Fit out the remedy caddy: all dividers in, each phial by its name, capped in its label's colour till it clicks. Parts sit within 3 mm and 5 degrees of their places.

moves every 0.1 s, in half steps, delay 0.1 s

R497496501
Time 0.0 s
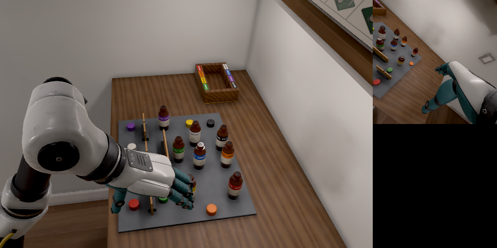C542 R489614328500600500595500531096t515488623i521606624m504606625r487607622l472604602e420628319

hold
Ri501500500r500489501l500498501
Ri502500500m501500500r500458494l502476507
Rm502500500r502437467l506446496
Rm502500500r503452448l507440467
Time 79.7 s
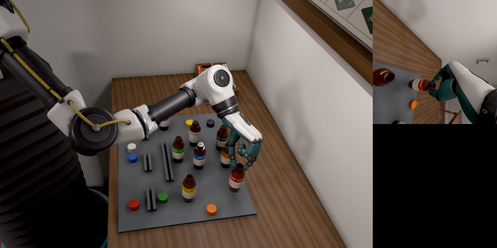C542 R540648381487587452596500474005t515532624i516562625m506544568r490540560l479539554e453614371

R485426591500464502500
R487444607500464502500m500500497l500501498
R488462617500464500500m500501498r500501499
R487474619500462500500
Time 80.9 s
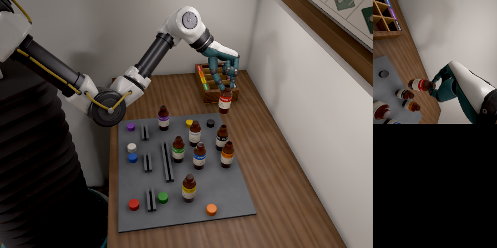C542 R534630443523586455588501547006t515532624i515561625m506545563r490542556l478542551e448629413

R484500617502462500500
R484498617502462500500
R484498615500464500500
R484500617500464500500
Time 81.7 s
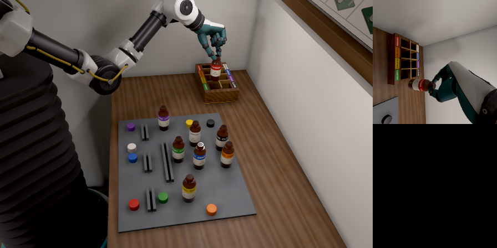C542 R530632490541587472555501584006t515532624i515561625m506545563r490542556l478542551e440624443

R484500615502462498500
R484502615502464500500
R485512607500464500500
R488524597500466500500
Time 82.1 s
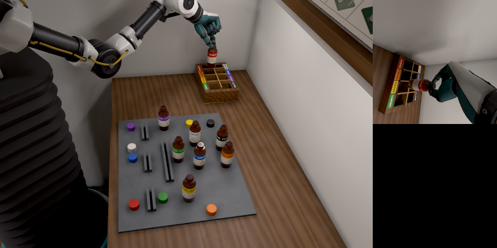C542 R528633513547587484532500595006t515532624i515561625m506545563r490542556l478542551e440617454

R490536571502472500500
R492538541502480500500
R494528513502488500500
R496512501
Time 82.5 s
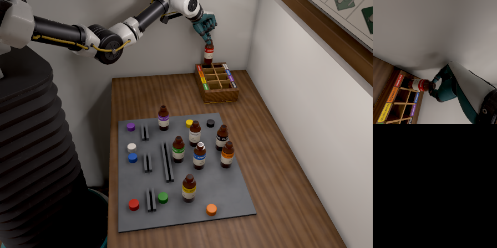C542 R526640529549587493513501599006t515532624i515561625m506545563r490542556l478542551e441610460

hold
hold
Rt500512496r500501499
hold
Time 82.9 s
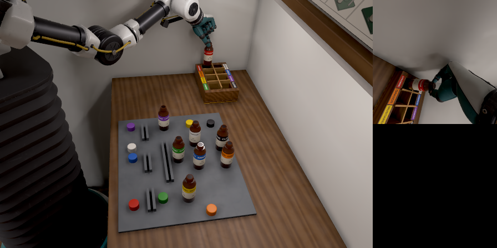C542 R526642529549587495511500599006t515532624i515561625m506545563r490542556l478542551e441611459

R498496500
R498500500
R498508498
R498518498502498500500
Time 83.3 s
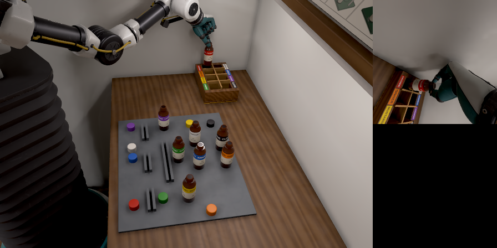C542 R527642529549587495511500599006t515532624i515561625m506545563r490543556l478542551e441611459

R498526498
R498534498500500500500
R496546497
R496550499
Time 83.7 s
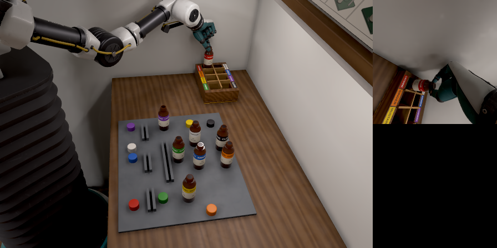C542 R527647529549587496510499599006t515532624i515561625m506545563r490543556l478542551e441612459

R496540499
R498526500
R496516499
R496510499
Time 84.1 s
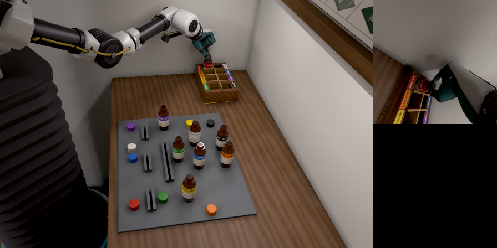C542 R527656529549587495510500599006t515532624i515561625m506545563r490543556l478542551e440612458

hold
hold
Rt501509498i501491498
R498496500t500503499i500497499
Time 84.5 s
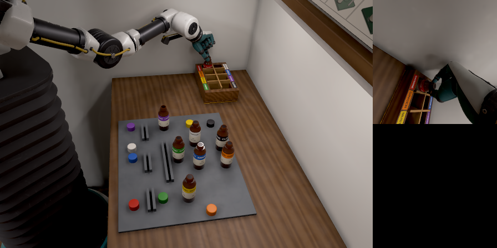C542 R527658529549587495510499599006t514532624i515561625m506545563r490543556l478542551e440613458

R498494500t500499500i500501500
R498490500t500497500i500503500
R498476500t500496500i500505500
R497462494t501489500i500511500m500498503r500498504l501498503
R501456464501498504500t501491500m500499503l500499503
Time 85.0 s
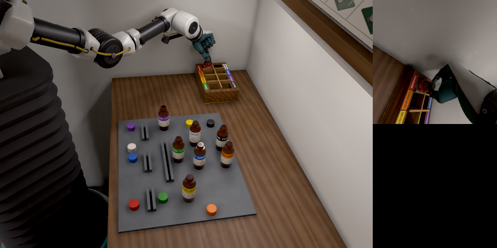C542 R527657529549587495510500599011t514528624i515565625m506545563r490543556l478542551e441612458

R504462428501494510500m500498507r500498506l500499504
R508474396500492514500m500500506l500499502
R508488382500492514500m500500506r500500504l500500502
R509498374500492516500m500501504r500500502l501498503
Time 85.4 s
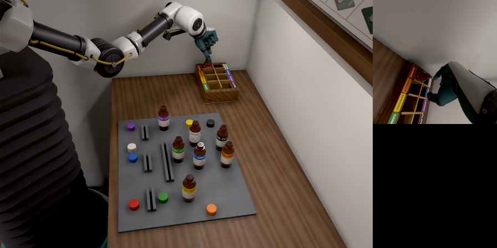C542 R528650517545589497507500600023t515520624i515574625m506543570r490540562l478540555e443618450

R509500374502492516500r500500502
R509498374500492516500r500500502l501499503
R509498376500492516500r500500502
R509498376500492516500
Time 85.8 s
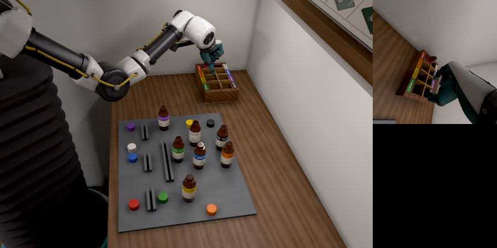C542 R530650493535594500502499600024t515519624i515574625m506544574r490540565l479538559e449624430

R509498376500492516500
R509498374500494516500
R511498374500494516500
R511498374498492516500
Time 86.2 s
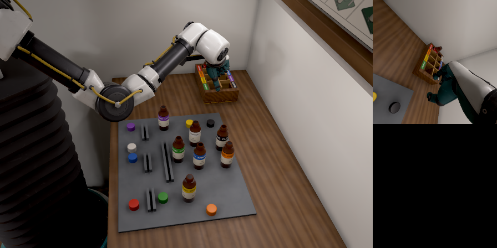C542 R532651469526597501497500600024t515519624i515574625m506544574r490540566l479539560e456622406

R509498378498492516500
R509498376498492516500
R509500378500492514500
R509498376500492514500
